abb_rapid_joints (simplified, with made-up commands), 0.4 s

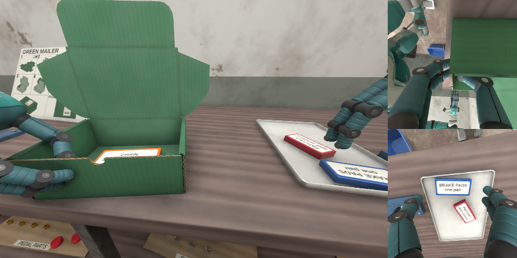R joints 93 93 -80 128 -84 77 158, 368 -300 85, 0 0 -100, 21 98 0, 117, tips 0 -68 146, 12 66 147, -12 67 147. L joints 66 94 -69 131 -63 40 34, 335 185 53, 0 -64 -77, 100 0 0, 0, tips 0 8 145, 12 -7 146, -12 -6 146. Torso joints 457. Base. Head 0 25. Camera 198 0 184, 91 0 -42, 0 -100 0
T_ROB_R: MoveAbsJ [92.5,92.5,-80.3,128.3,-83.7,76.6,158.1], v10, fine, tool0;
T_ROB_R: g_MoveTo 116.8;
T_ROB_R: Set_thumb [0.0,-67.7,145.8];
T_ROB_R: Set_index [11.5,65.6,147.1];
T_ROB_R: Set_middle [-11.5,66.8,146.9];
T_ROB_L: MoveAbsJ [65.7,94.5,-69.0,130.8,-62.9,40.3,34.2], v10, fine, tool0;
T_ROB_L: g_MoveTo 0.0;
T_ROB_L: Set_thumb [0.0,7.5,144.6];
T_ROB_L: Set_index [11.5,-6.8,145.7];
T_ROB_L: Set_middle [-11.5,-6.0,146.2];
Set_torso [456.7];
Set_base [0.0,0.0,0.0];
Set_head [0.0,25.1];

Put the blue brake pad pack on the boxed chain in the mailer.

T_ROB_R: MoveAbsJ [85.8,88.2,-83.2,126.7,-92.2,71.1,162.8], v200, fine, tool0;
T_ROB_R: g_MoveTo 106.5;
T_ROB_R: Set_thumb [0.0,-59.8,147.1];
T_ROB_R: Set_index [11.5,61.1,148.5];
T_ROB_R: Set_middle [-11.5,61.8,148.3];
T_ROB_L: MoveAbsJ [65.5,94.3,-69.3,130.8,-63.3,40.2,34.2], v10, fine, tool0;
T_ROB_L: Set_thumb [0.0,-13.7,133.2];
T_ROB_L: Set_index [11.5,11.1,136.7];
T_ROB_L: Set_middle [-11.5,13.2,136.7];
Set_base [-0.1,0.1,0.0];
